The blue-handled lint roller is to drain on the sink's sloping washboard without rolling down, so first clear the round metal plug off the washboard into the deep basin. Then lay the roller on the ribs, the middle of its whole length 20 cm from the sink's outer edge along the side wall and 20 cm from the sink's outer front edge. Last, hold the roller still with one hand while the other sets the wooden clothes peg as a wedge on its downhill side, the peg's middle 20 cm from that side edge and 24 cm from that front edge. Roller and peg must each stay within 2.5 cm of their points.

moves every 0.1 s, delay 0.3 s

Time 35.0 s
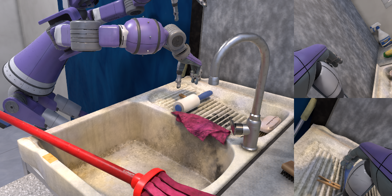C523 R545593503499600502578500562072t515503624i524590626m506590625r490540566e458541463 L547528527546588490414547520096t515512623i521394624m504394625r487393622e489529605

R503511503500498500500t500506500i500495500m500494500
R505522505500496500500t500511500i500490500m500489500
R505527505500495500500t500512500i500489500m500488500
R504525504500495500500t500511500i500489500m500488500
R502521502499496500500t500510500i500489500m500489500
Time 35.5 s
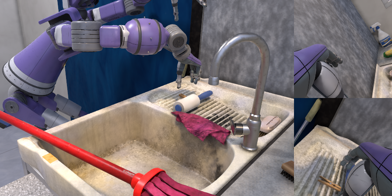C523 R545595504499600502576499565069t515504624i524589626m506589625r490540566e459542464 L546528527546588490414547520096t515512623i521394624m504394625r487393622e489529605

R501517501499496500500t500509500i500494500m500495500
R500510499500498500500t500502500i500495500m500496500
Rt500503500
R500500500t500503499i500496499m500496499
Rt500501500i500499500m500499500
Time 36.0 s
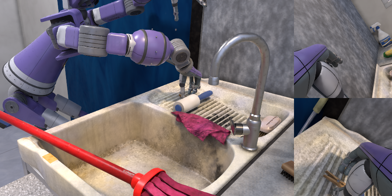C523 R547607506498600501570500572035t515522624i524571626m506571626r490540566e463546466 L547528527546588490414547520096t515512623i521394624m504394625r487393622e489529605

Rt500501500i500501500
R500502500m500501500
R500504500m500501500
R500506500
R500500500
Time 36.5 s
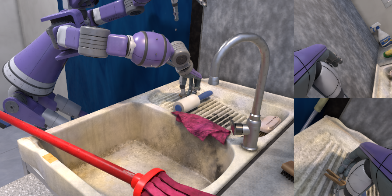C523 R547608506498600502570500572029t515524624i524569625m506568625r490540566e463546466 L547528527546588490414547520096t515512623i521394624m504394625r487393622e489529605

hold
hold
hold
hold
hold
